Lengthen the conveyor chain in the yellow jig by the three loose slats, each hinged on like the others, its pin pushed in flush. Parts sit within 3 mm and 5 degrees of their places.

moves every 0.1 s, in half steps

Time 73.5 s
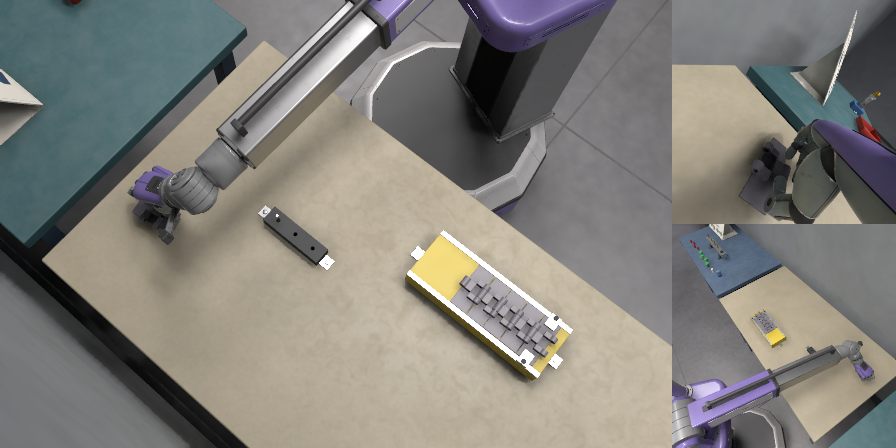C571 R414855382499600501412498548011t518526604i518568605m507536587r492531578l482532570e459799389

R501518502
R501510502
R501506502
hold
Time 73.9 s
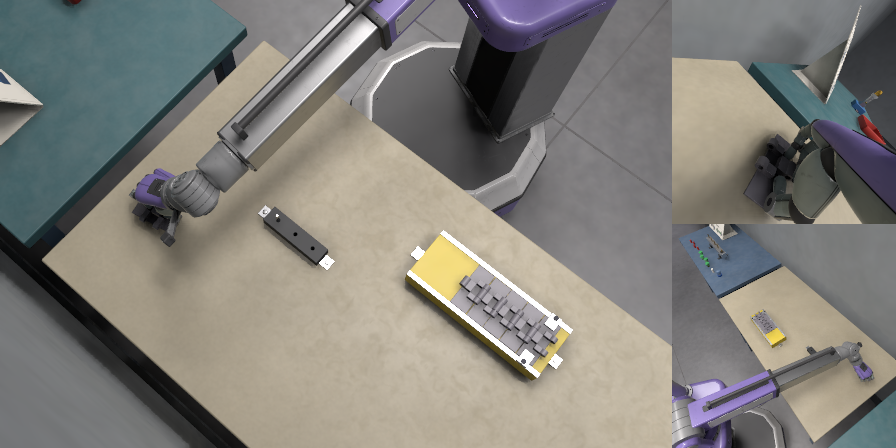C571 R414857382498600501412498548011t518526604i518568605m507536587r492531578l482532570e459802389

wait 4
Rt500504500i500497500
Rt500505500i500496500
Ri501496500
Rt500503500i501496500
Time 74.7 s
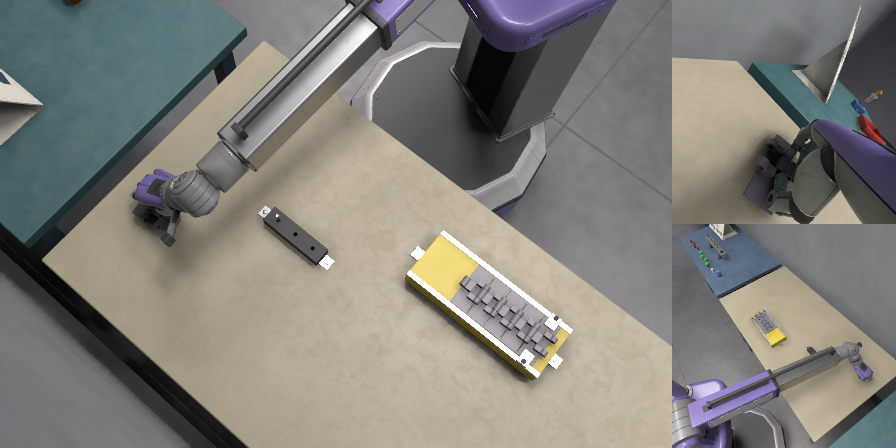C571 R414857382498600501412498548005t518530604i518565605m507536587r492531578l482532570e459802389

Ri501496500
Rt500498500i499500500
Rt500500499i500498499m500500498r500500499l501500499
Rt500502498i500497498m500498496r500499496l501499496
Rm500498496l502499496
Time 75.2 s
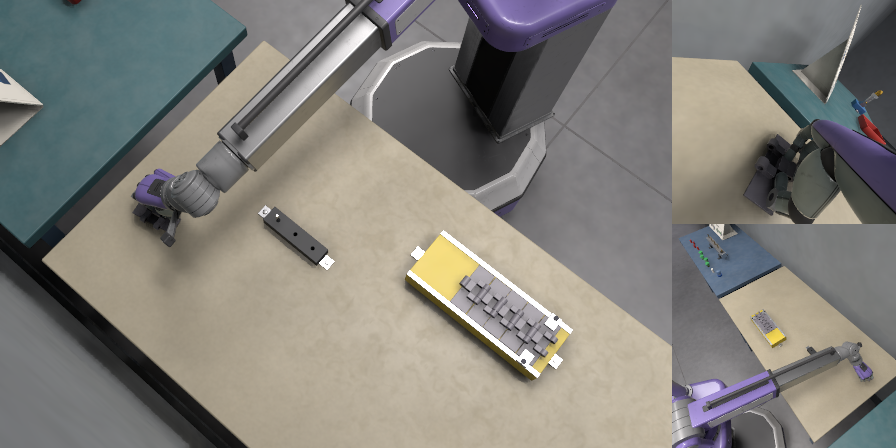C571 R414857382499600501412498548003t518531604i518562604m507535584r492530576l482532568e459802389

Rt500504499i501496499m500498496r500499496l502499496
Rm500498496r500499496l501499496
Rm500498496r500499496l501499496
Rm500499496r500499496l501500497
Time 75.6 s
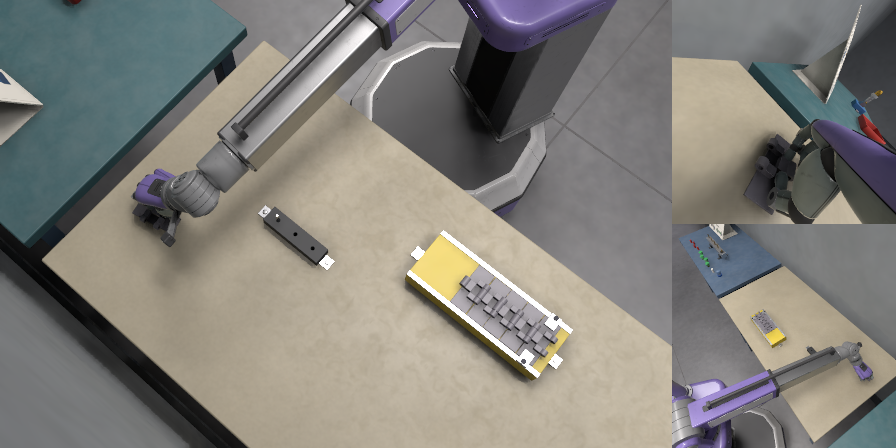C571 R414857382499600501412498548001t518532604i519563604m507532579r492529571l483530562e459802389

R500496504m500499496r500499496l501500497
R500486504
R505474502i500495498m500500497r500500497l500500498
R527460496498492501500
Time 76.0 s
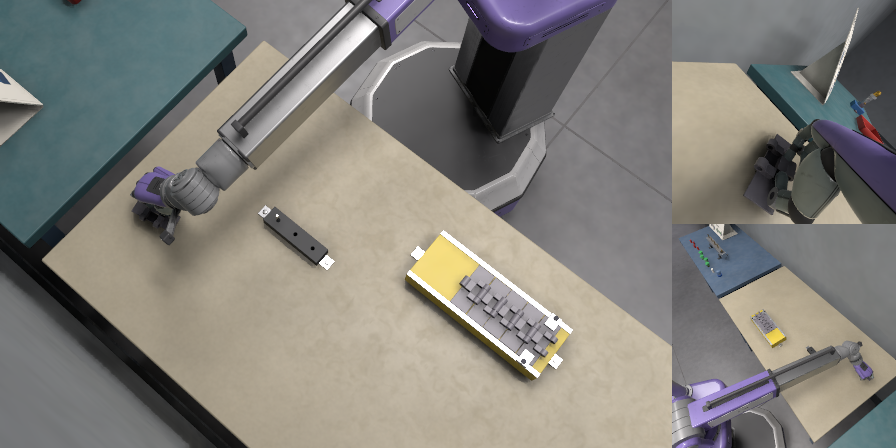C571 R415854382499600501412498547000t518532604i518562605m507532575r492528568l483531559e459800389

R554454491497482499500
R584456485497472499500m500501498r499500497
R602462481499468498500
R614468477499468498500
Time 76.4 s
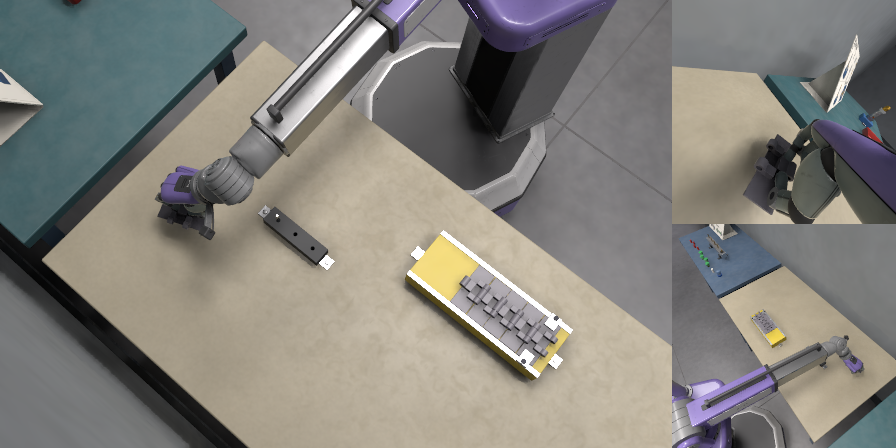C571 R432846378499600500405499530001t518532604i518562605m507533573r492528566l483531559e474793392

R616474478499470498500
R620476476497470499500
R620478476497472499500
R620480476499472498500
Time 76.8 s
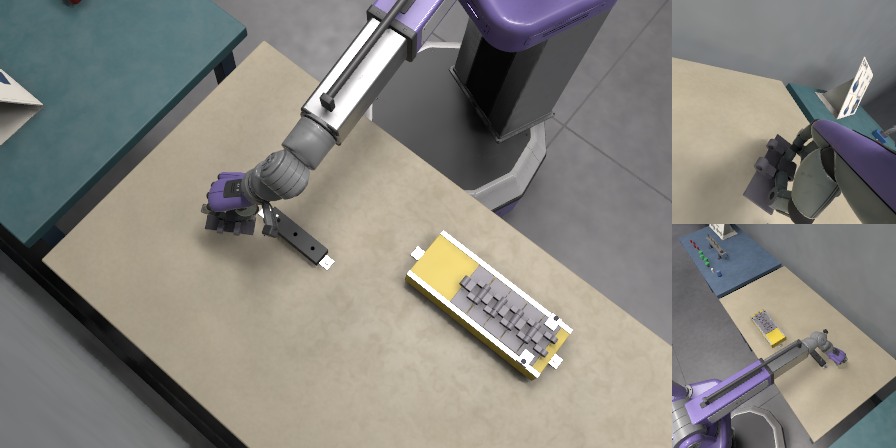C571 R455842372499600498401499510001t518532604i518562605m507533573r492528566l483531558e496788394

R618482477499474498500
R617484475499474498500
R619486474499472498500
R620486476499472498500
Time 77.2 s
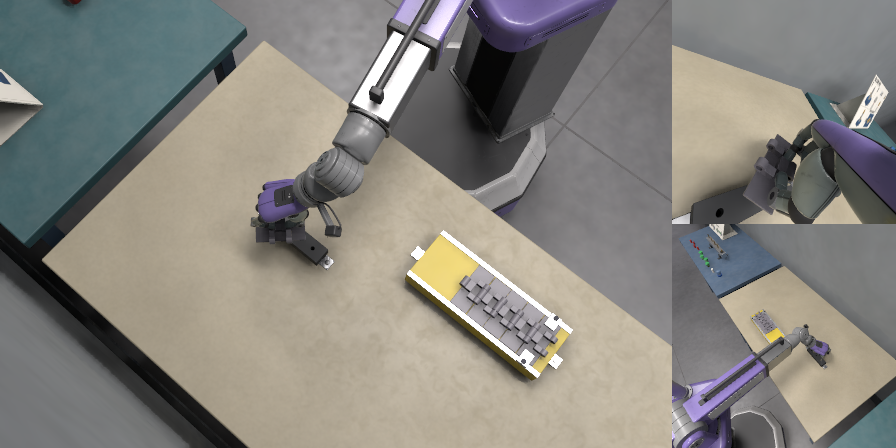C571 R479839367500600498400499491001t518532604i518562605m507533573r492528566l483531558e516786396

R620488476499474498500
R620488476499474498500
R619490474499472498500
R619490474499472498500
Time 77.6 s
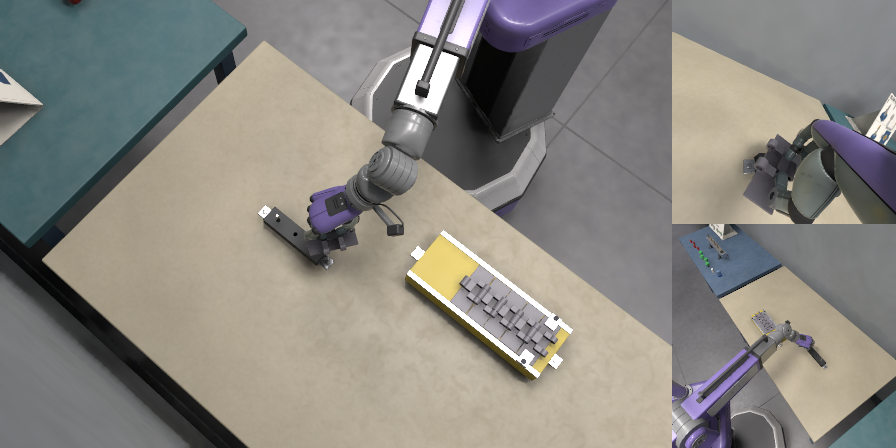C571 R503837361500600498404499473001t518532604i518562605m507533573r492528566l483531558e535784397

R619492474499470498500
R619494474501470497500
R619496474501470497500
R619500474499468498500
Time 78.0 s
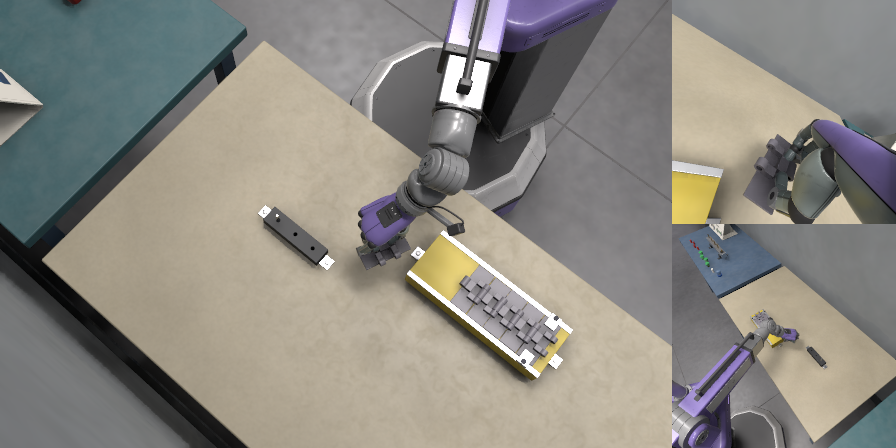C571 R527836356500600499411500454001t518532604i518562605m507533573r492528566l483531558e553783397

R619502474499466498500
R617508475499464498500
R611512476501462497500
R589518480501464497500
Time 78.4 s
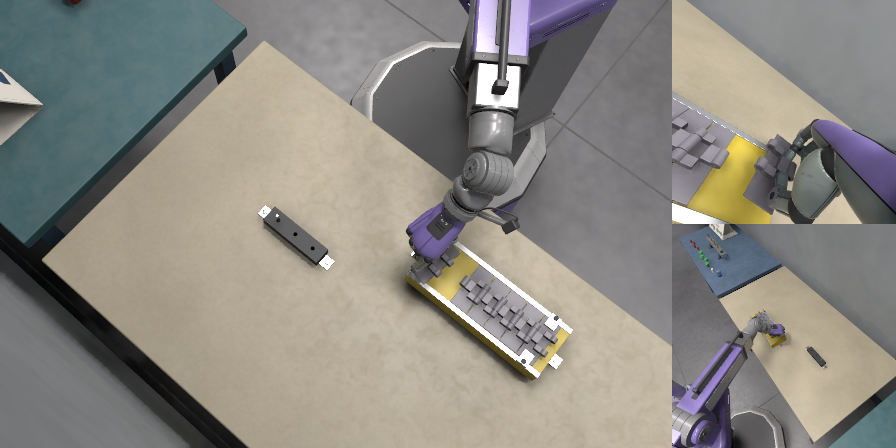C571 R550838351501600500426500433001t518532604i518562605m507533573r492528566l483531558e568784397

R558518487502470499500
R529516495499478498500
R510510497499486498500
R500504500
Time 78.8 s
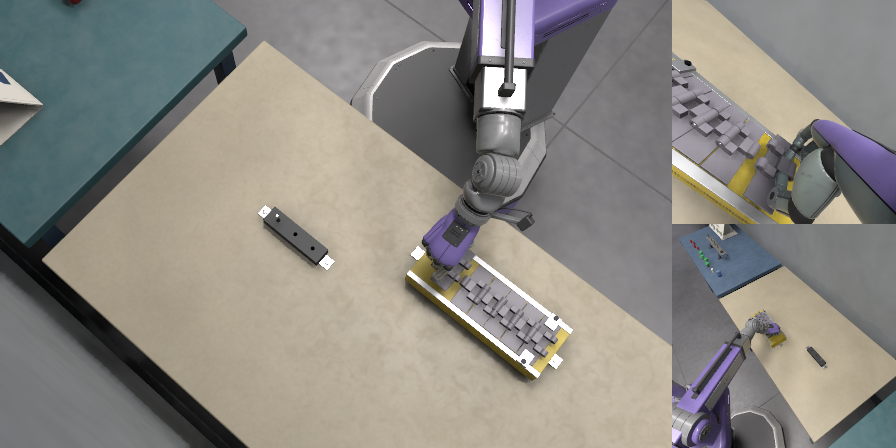C571 R555841349501600500436501424001t518532604i518562605m507533573r492528566l483531558e572786398

hold
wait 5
R498500501
hold
hold
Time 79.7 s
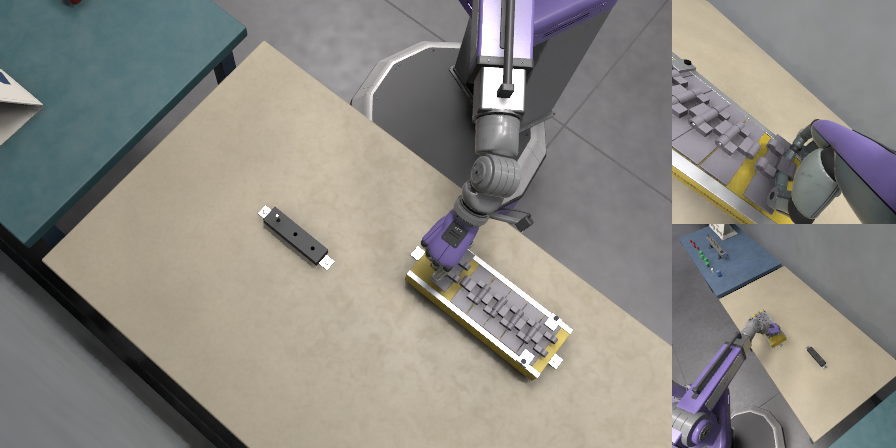C571 R555842349501600500435501424001t518532604i518562605m507533573r492528566l483531558e571787398

R499498503
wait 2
R500506500500500496500
R502514499503500492500
R504520498502500490500
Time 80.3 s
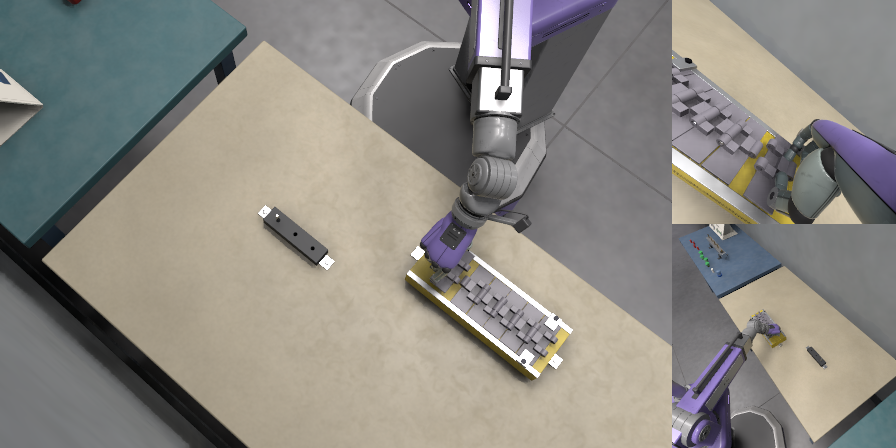C571 R555844349505600501436504424001t518532604i518562605m507533573r492528566l483531558e570788397

R503518496503500492500
R500512496
R497506495499500498500
R496500497498500501500
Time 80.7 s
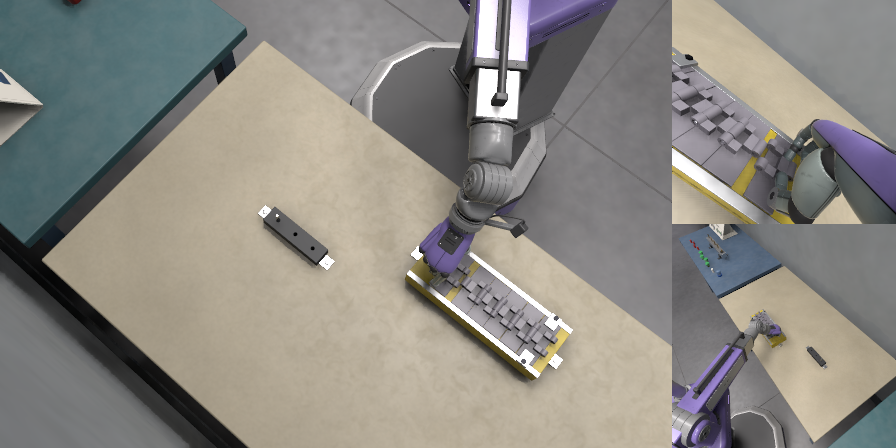C571 R556846348508600501436506424001t518532605i518562605m507533573r492528566l483531558e569790396

R497500499496500502500
hold
R500500500496500502500
hold
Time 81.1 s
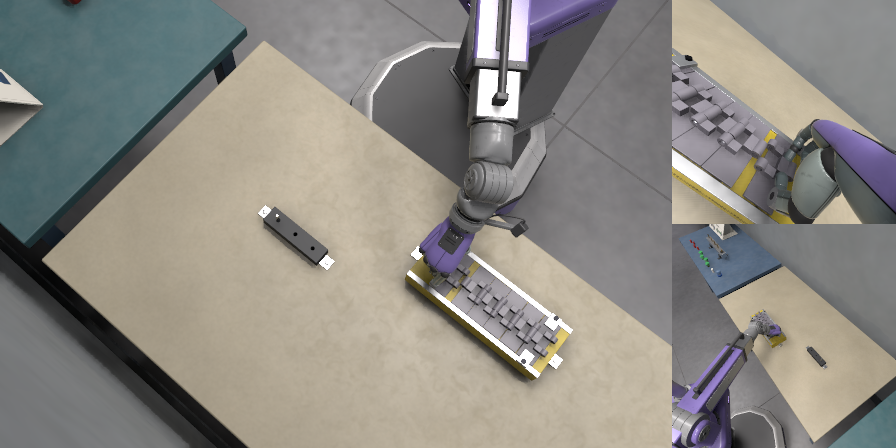C571 R556847348506600499436503424001t518532605i518562605m507533573r492528566l483531558e570790396

R501500502497500504500
hold
hold
R502500499498500501500
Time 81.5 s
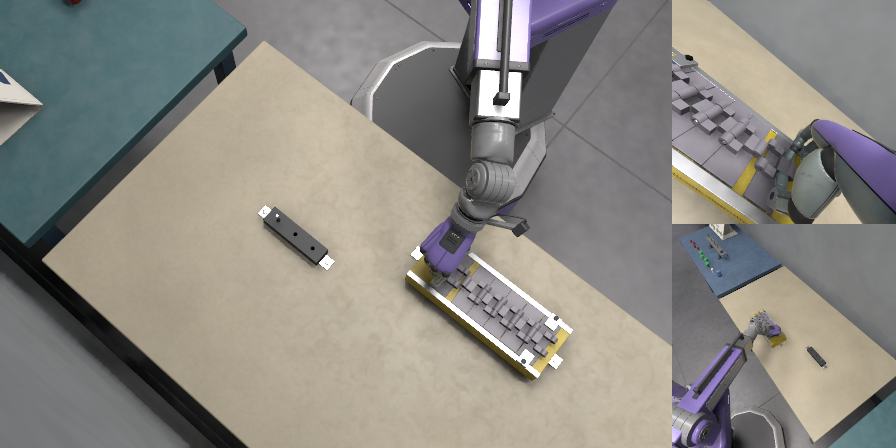C571 R556847347505600499436502424001t518532605i518562605m507533573r492528566l483531558e570791397

R504500500
R506500499
R507500496
R508498494
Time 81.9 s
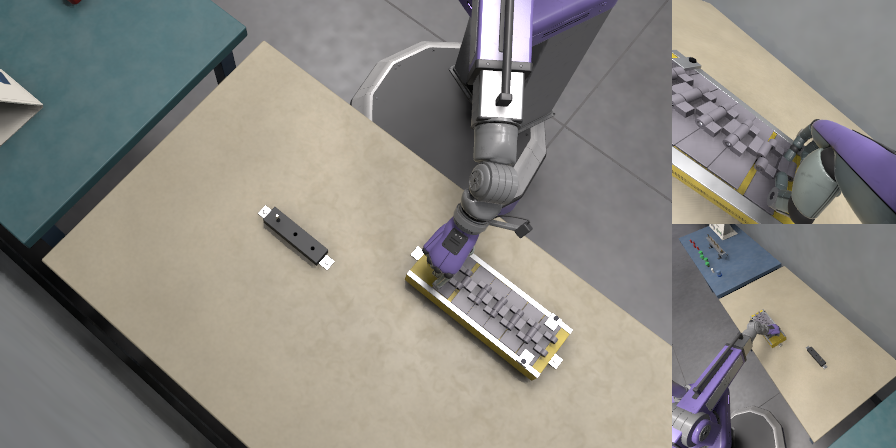C571 R557847347504600498436501424001t518532604i518562605m507533573r492528566l483531558e571791396

R506498495
R504498498
hold
hold
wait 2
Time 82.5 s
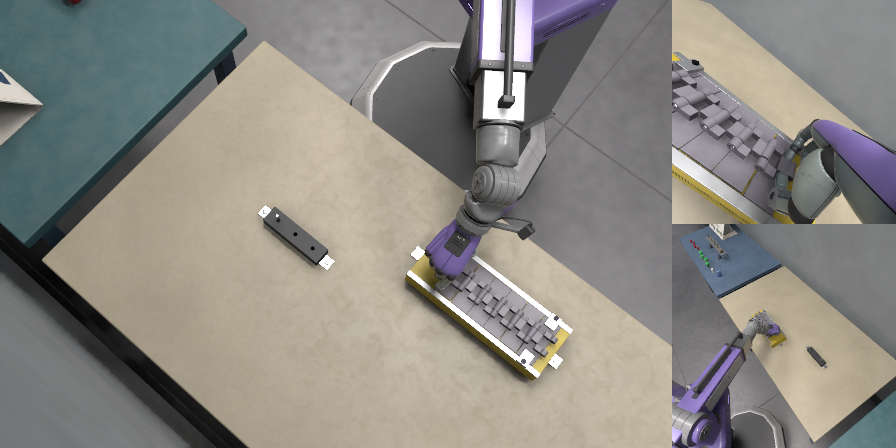C571 R558847346504600498436501424001t518532605i518563605m507533573r492528567l483531558e572791395

Rt500501499i500498499r500500499
Rt499500500i500500499r500499500
Rt500499500i500501500r499500500
Rr500500499
Rt500498500i500501500r500500499
hold
Rt500495500i499505500
Rt500497500i499504501
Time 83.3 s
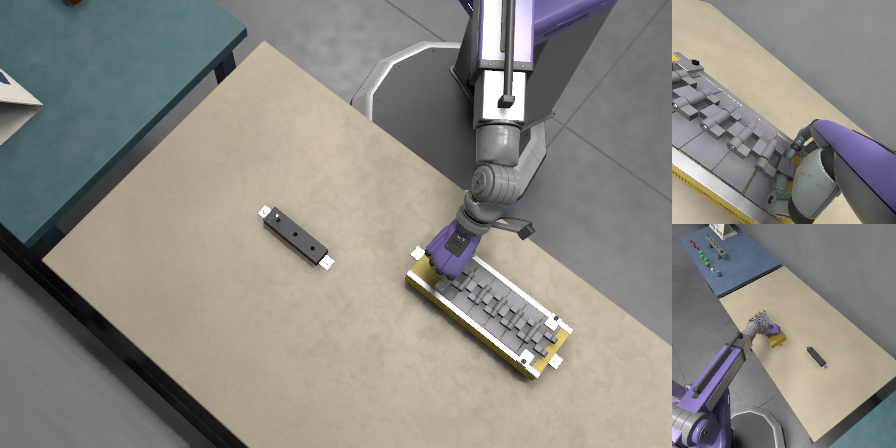C571 R558847346504600498436501424007t517527605i518566605m507533573r492528567l483531559e572791395

hold
hold
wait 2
R499482503
R495464503501502502500
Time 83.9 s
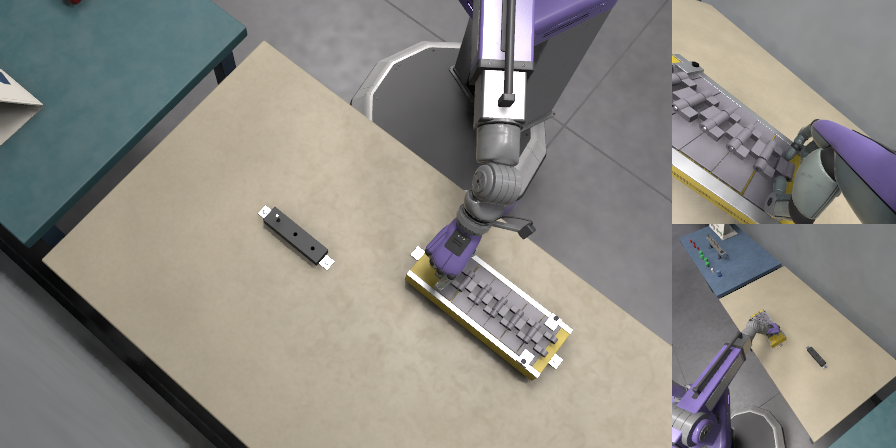C571 R558845346504600498436501424009t517527605i517568606m507533573r492528567l483531559e572790396

R470454506513510509500i500501500m500501504r500501503l500500502
R441460512528518515500m500502508r500501506l500499505
R414472516537524520500m500502508l500501508
R397484522539526521500l500501505
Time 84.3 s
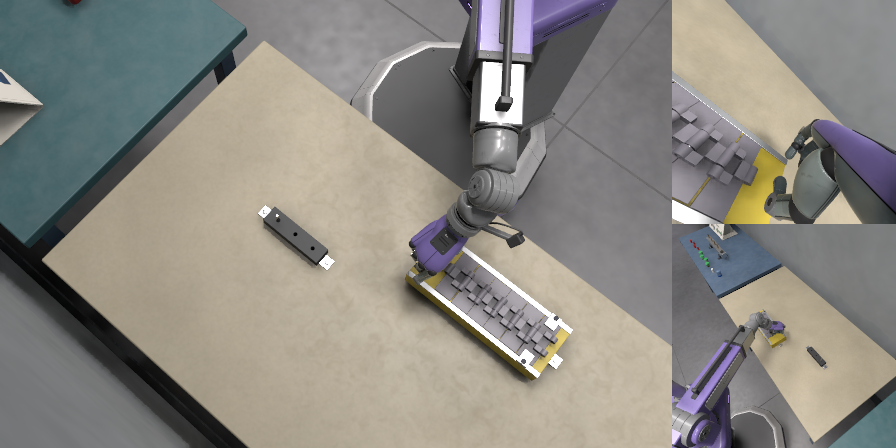C571 R545838349495599516426507433010t517527605i517569606m507535580r492529573l483530565e569783389

R389494524537526520500t500500499m499501503r500501503l500501503
R385500526534524519500m499501503r500501503l500501502
R387504525532520520500m500501503l500501502
R387506525531520518500m500501503r499501502l500501502
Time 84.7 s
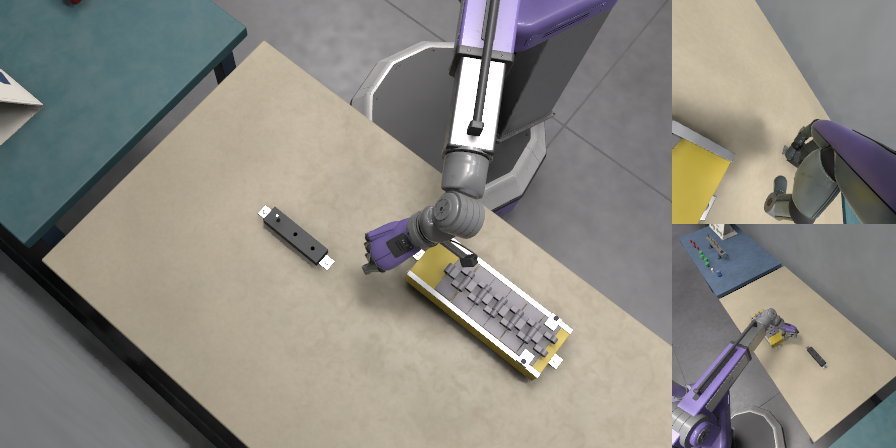C571 R523838355488591539416512447011t518527604i517569606m506536584r492530576l482532567e557784379

R388508527531520518500i500499500r499501502l500501504
R386510528530520516500m500500502l500501502
R389510528530520516500m500500502l500501502
R387512529531520518500
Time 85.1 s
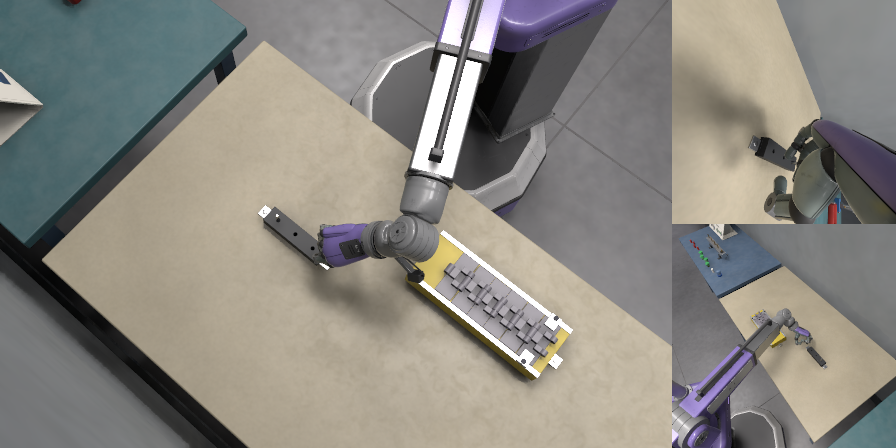C571 R501840361487580559408512462010t518527604i518568606m506536586r491531578l482533569e541789370

R387514529535522521500
R390514530536522522500l500500501
R399516530538526523500
R413518532540526522500
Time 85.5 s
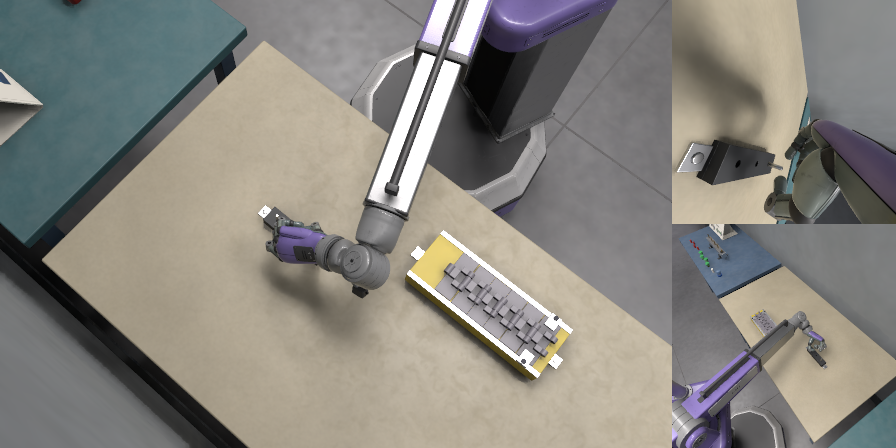C571 R480842368488561578402506481010t518527604i518568606m506536587r491531578l482532570e524799360

R442516527534522519500
R470510520525516514500
R488504512516510510500
R496502506510504506500
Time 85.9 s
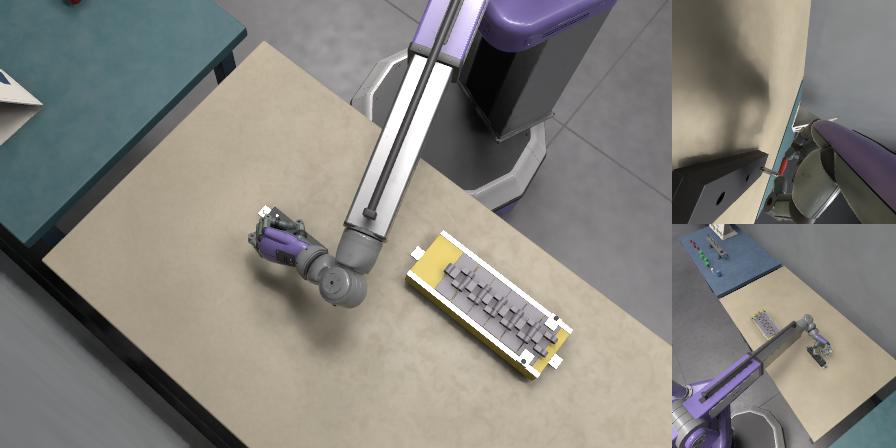C571 R474844371492547588400500492010t518527604i518568606m506536587r491531578l482532570e515810354

hold
hold
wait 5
R502498504
hold
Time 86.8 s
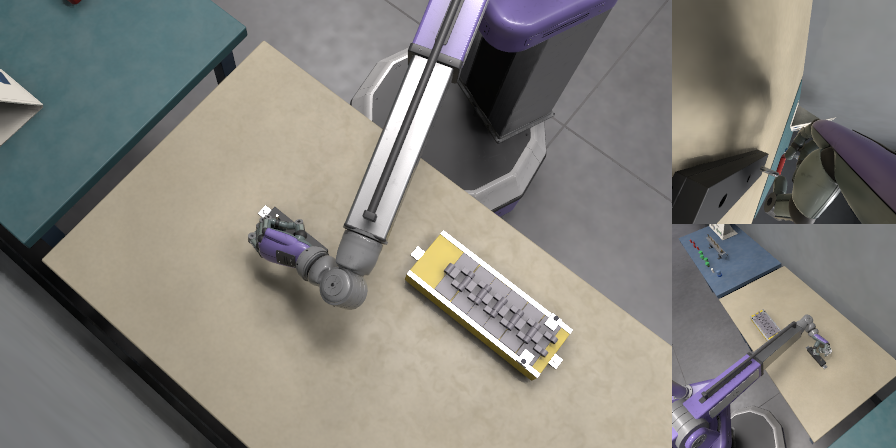C571 R474844371492546589400499491010t518527604i518568606m506536587r491531578l482532570e515811354

hold
hold
R499504516500502500500t500502500i500498499
R498508528499502498500t500503500
R498510532i500497499m500500499r500500498l501500500
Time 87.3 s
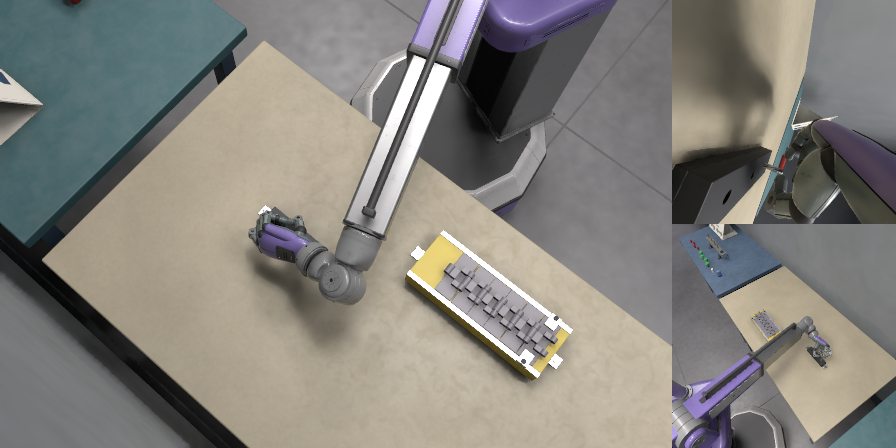C571 R474845375493546589400500492008t518529604i518567605m506536587r491531578l482532570e515812356

R499508525t500501500i500499500m500501500r500500499l500500501
R498506519502500499500t500501500l500500501
R499504512t500501499i500498499m500500499r500500499l501500500
R499500507t500500501i500499500m500500501r501500500l500500501
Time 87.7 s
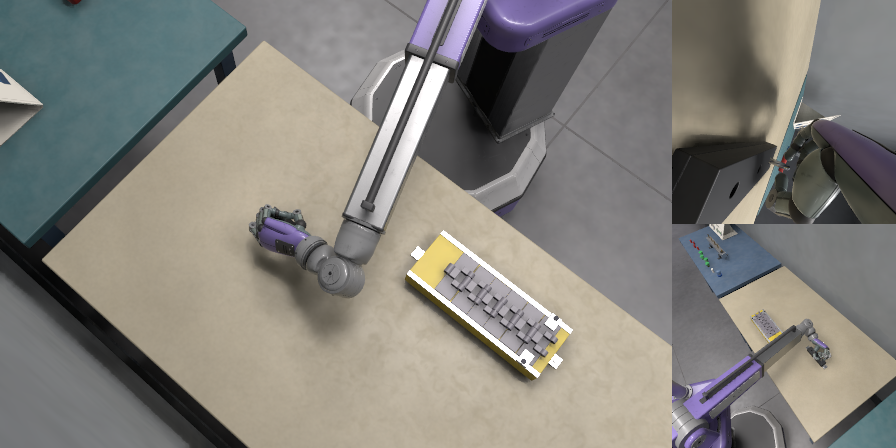C571 R474847378493545589400500492006t518530603i518565604m506536586r491531578l482532570e515813359

Rt500501500i500499500m500500501r500500499l500500501
Rt500503499i500497499m500499498r500499497l501500499
Rt500500499i500499500m499500500r499500500l501500501
Rt500500501m500500501r500500501
Rt500499501r500500501
hold
Rl500501500
hold
Rt500503500i500497500
Rt500505500i501495499
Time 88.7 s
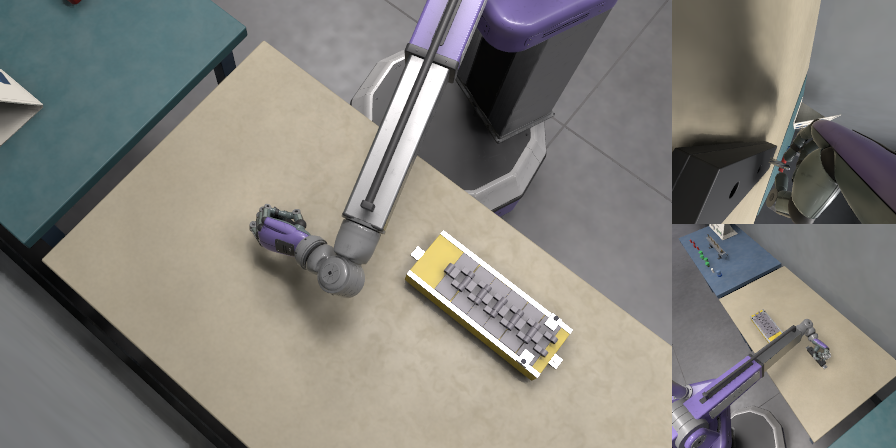C571 R474847378493545589400500492003t517531604i518563605m507536587r491531579l482532570e515813359

hold
Rt500503500i501495499
Rt500502500i500496499
Rt500502500i500496499
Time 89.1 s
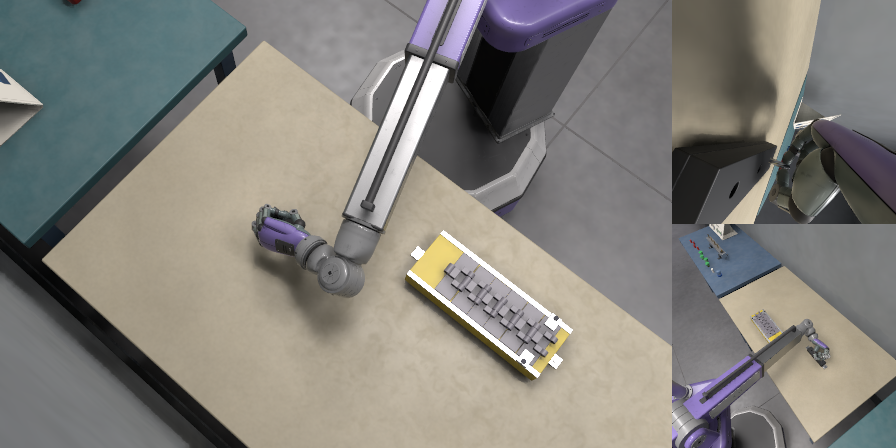C571 R474847378493545589400500492000t517536604i519557604m507536587r491531579l482533570e515813359

Rt500503500i501496499
Rt500500499i500499500m500500499r500500499
Ri500499499m500499497r500499497l501499498
Rm500499496r500499496l501499497
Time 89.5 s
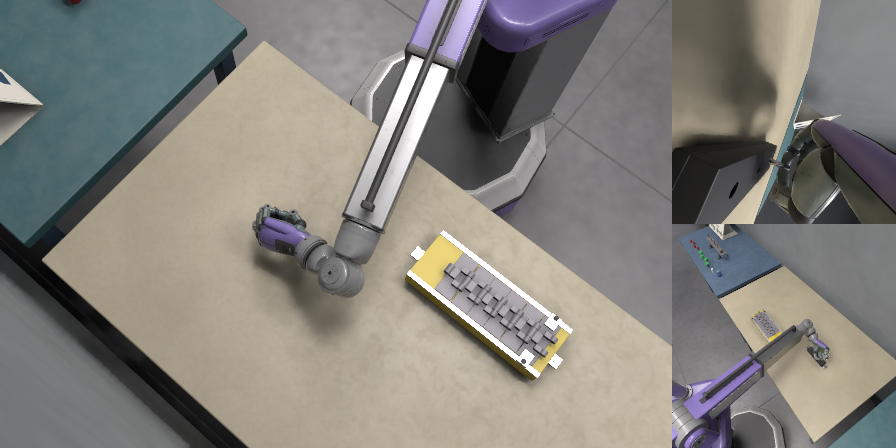C571 R474847378493545589400500492000t517536604i519556603m507536586r491531578l482532570e515813359

Rt500502499i500498499m500499496r500499496
Rl501500498
Rr500500497
Rm500499499
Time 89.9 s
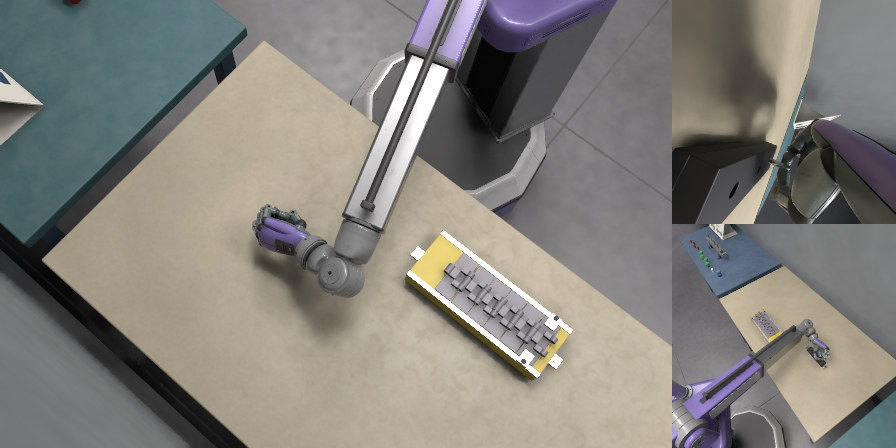C571 R474847378493545589400500492000t517537604i519556603m507535582r492530574l482532567e515813359

R501492502
R501482502
R504468503498500501500
R508458503492502502500
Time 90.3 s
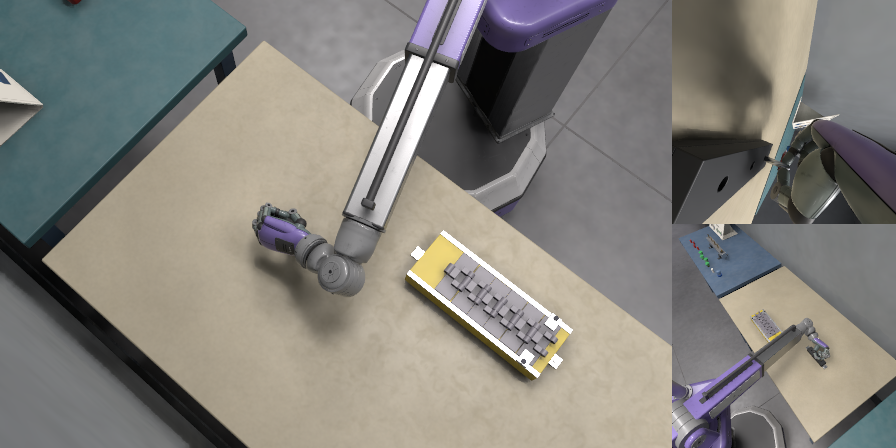C571 R474844378493545589400500492000t517537604i519556603m507534582r492530574l482532566e515811360

R530456498477508507500
R555460495462516512500
R582468490452520515500
R598478489450520516500
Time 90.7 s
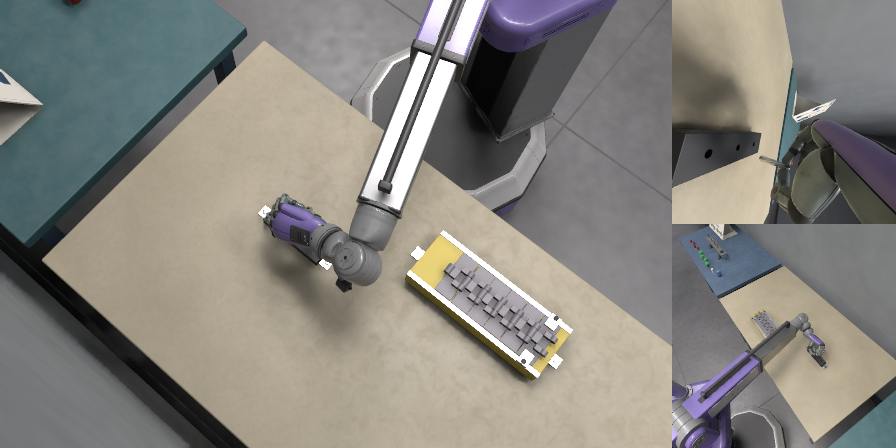C571 R484837376496564577400492502000t517537604i519556603m507534582r492530574l482532566e523799363

R607486487452520515500
R614490486453520514500
R613494484455518513500
R615496485457516512500
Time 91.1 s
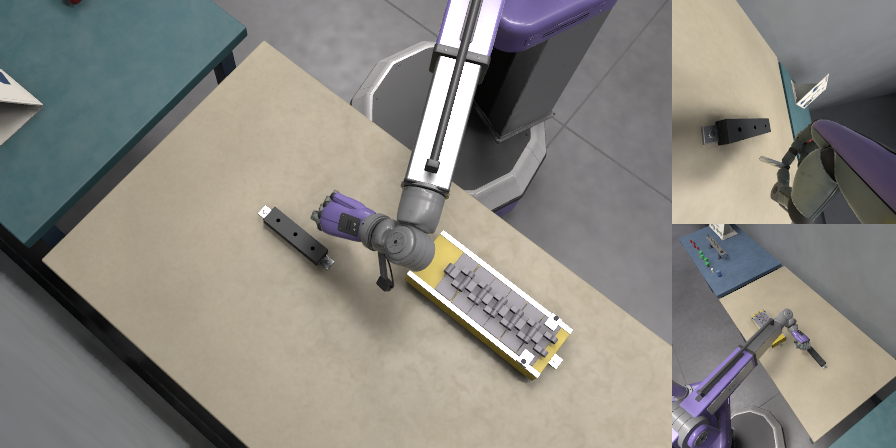C571 R506836371496585552403484518000t517537604i519556603m507534582r492530574l482532566e542791368

R612498487459516512500
R612500487461516511500
R614502486459516512500
R615504485459516512500
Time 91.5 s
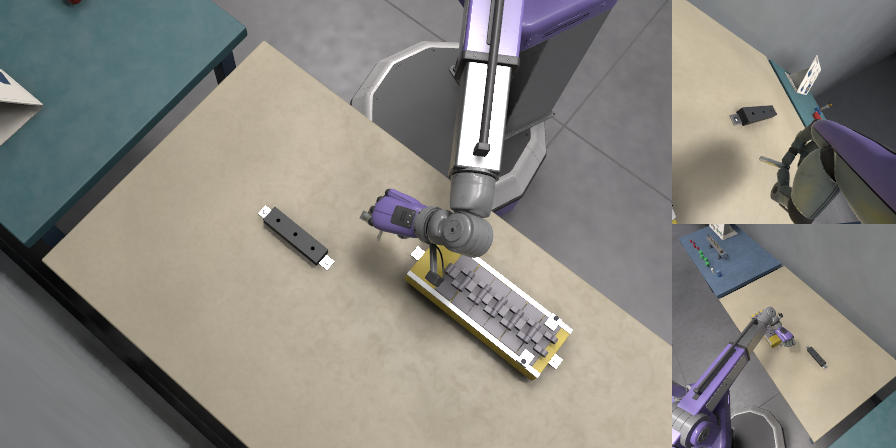C571 R528837367492596527407483533000t517537604i519556603m507534582r492530574l482532566e562788373

R615506485454518512500
R615508485453518512500
R612512487451520513500
R606514488449520514500
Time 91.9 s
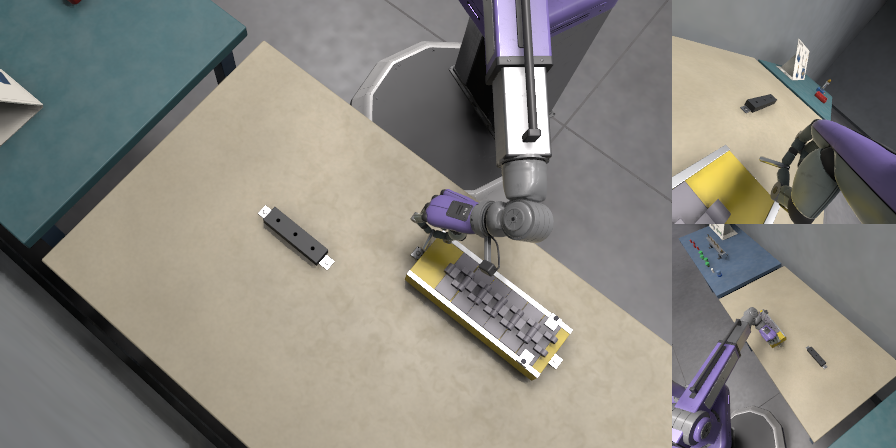C571 R550838363484599498414487549000t517537604i519556603m507534582r492530574l482532566e584789379

R586518493447520515500
R565518497449518514500
R539516498461514511500
R520512499472510507500
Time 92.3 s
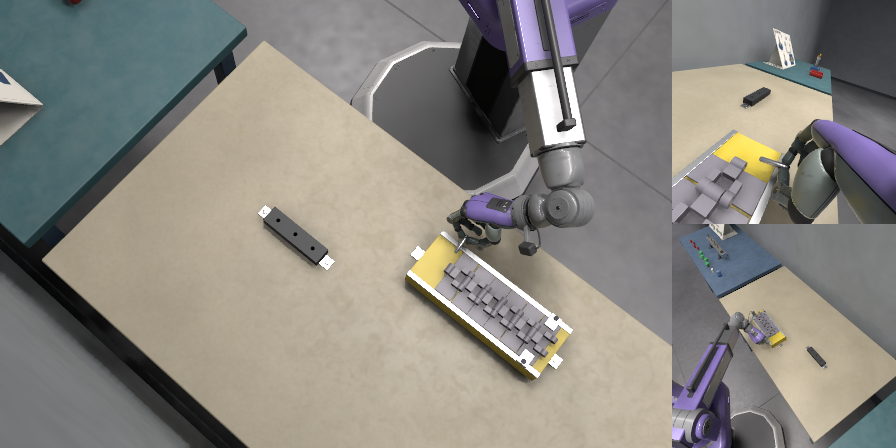C571 R564842360471590469422497562000t517537604i519556603m507534582r492530574l482532566e598793386

R505508502484506504500
R501504502489504501500
R501500502
hold
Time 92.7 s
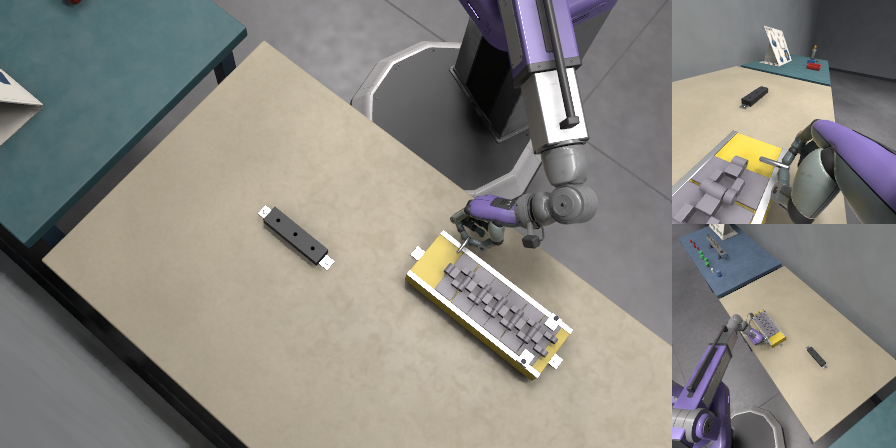C571 R565843360468587462424501565000t517537604i519556603m507534582r492530574l482532566e600795388

hold
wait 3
R498500501
R496500502
hold
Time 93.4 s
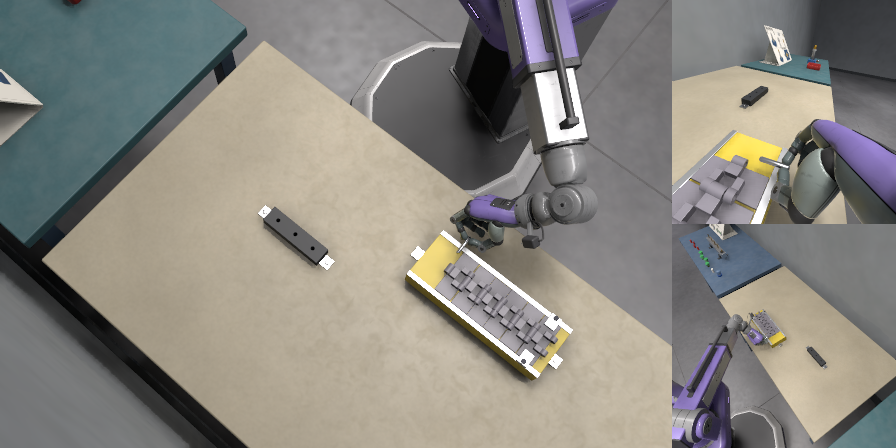C571 R565843360468587462424501565000t517537604i519556603m507534582r492530574l482532566e600795388

R498498501
hold
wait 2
R513504491501502502500
R528510479501504502500
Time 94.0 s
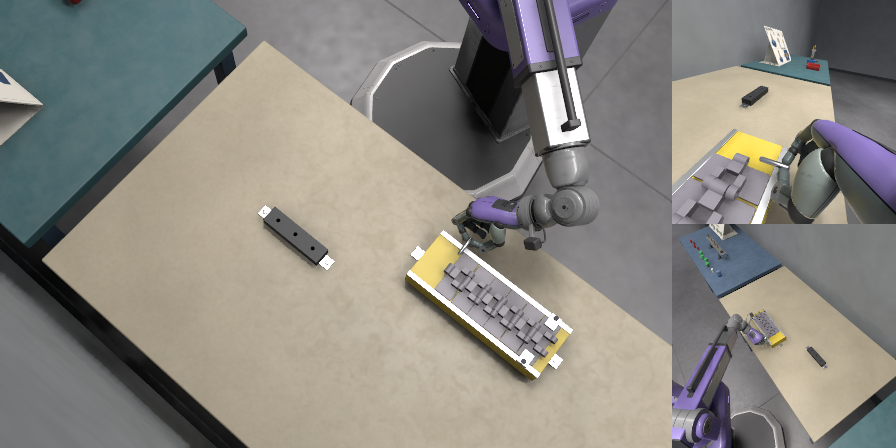C571 R566844359468587462424500565000t517537604i519556603m507534582r492530574l482532566e600795387

R538514468503504501500
R537516466502504499500
R527512473
R512508483
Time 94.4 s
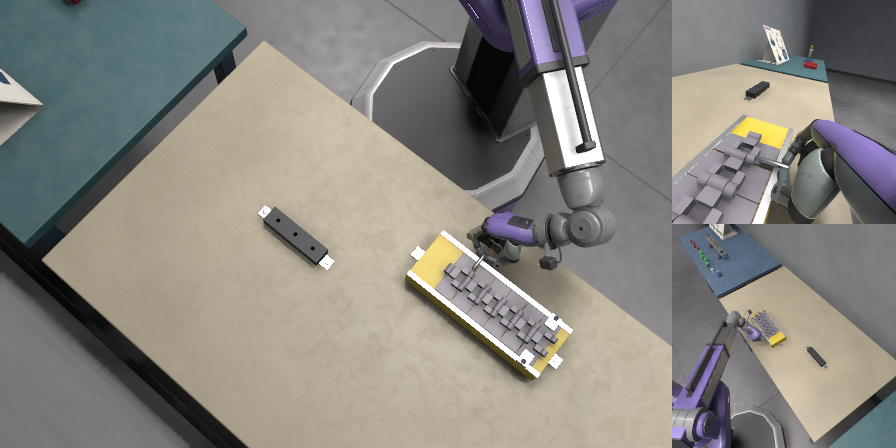C571 R573847353467587464426499567000t517537604i519556603m507534582r492530574l482532566e607799379

R503502492
hold
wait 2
R497498499
R494498496
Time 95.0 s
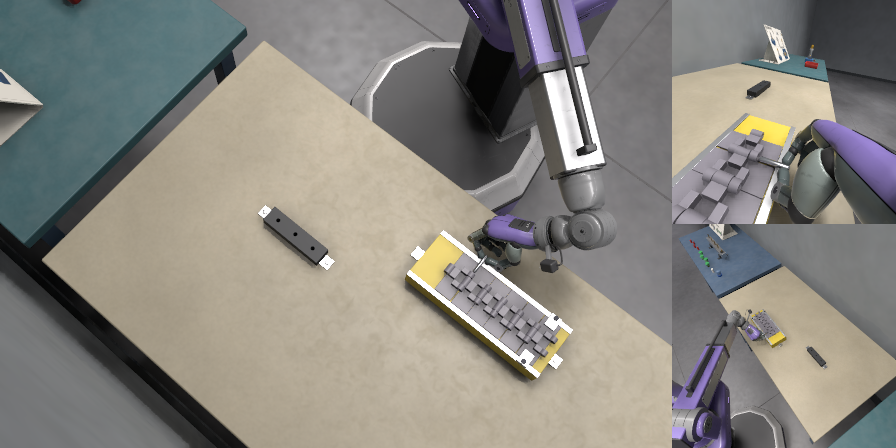C571 R573847352467587464426499567000t517537604i519556603m507534582r492530574l482532566e607799378

R493498495499500498500
R493500495
hold
hold
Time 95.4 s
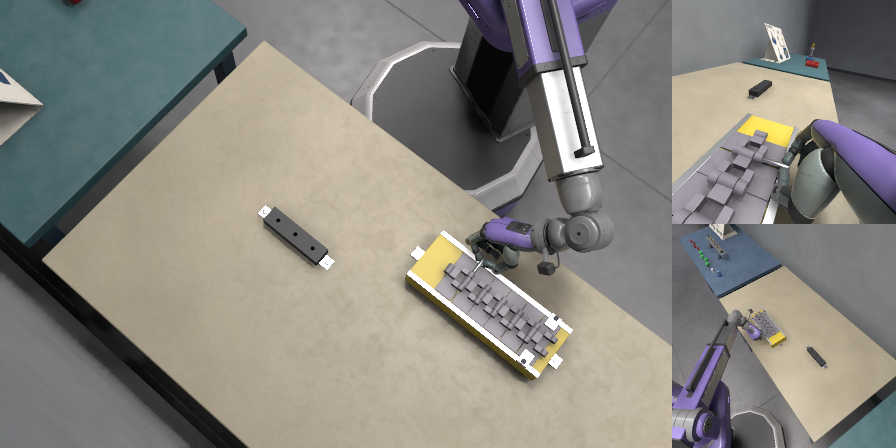C571 R572847351468587464426500567000t517537604i519556603m507534582r492530574l482532566e606799377

hold
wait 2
R496498497
R495498494500502500500
R493498490
